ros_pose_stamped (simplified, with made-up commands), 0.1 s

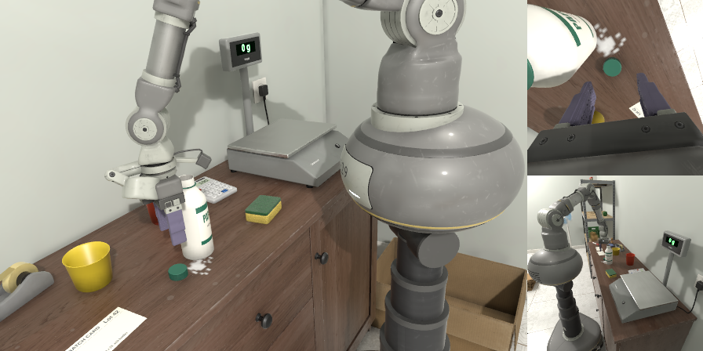R 525 -30 112, -1 0 -100, -37 93 0, 62. Camera 431 718 525, -12 -91 -39, -98 17 -9
pose: {position: {x: 0.5248, y: -0.0302, z: 0.1125}, orientation: {x: 0.189, y: -0.982, z: -0.001, w: 0.006}}
gripper: {position: 0.0620}

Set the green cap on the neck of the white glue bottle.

pose: {position: {x: 0.5266, y: -0.0351, z: 0.0701}, orientation: {x: 0.193, y: -0.981, z: -0.001, w: 0.001}}
